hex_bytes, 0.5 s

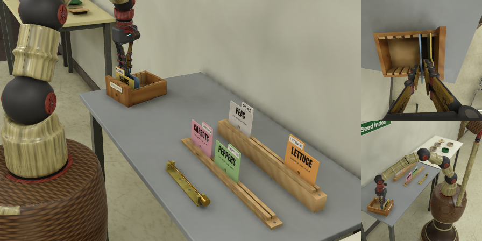R -198 659 1635, 1 100 1, -75 1 -67, 12. Base. Camera 775, 2 48 88, 100 -4 0

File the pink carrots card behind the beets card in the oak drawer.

8178007F1800800800E8B800800800
